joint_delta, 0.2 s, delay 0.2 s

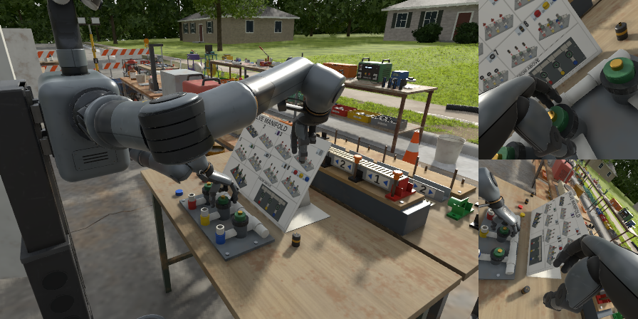R joints 26 97 -16 106 123 -67 -39, 520 -361 369, 0 0 -100, 54 84 0, 46, tips 17 16 124, 26 78 125, 6 78 125, -13 40 67. L joints 25 21 -69 107 -5 -83 74, 450 -49 82, 0 0 -100, -100 8 0, 69, tips 16 -4 124, 27 -89 125, 6 -90 125, -13 -40 67. Torso joints 769. Base. Camera -14 -903 665, 49 78 -39, 85 -53 0

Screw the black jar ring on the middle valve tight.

R500501500502500501501501t500500500i500500500m500500500r500500500 L497392509408438337688500t500500500i500500500m500500500r500500500 B500500500
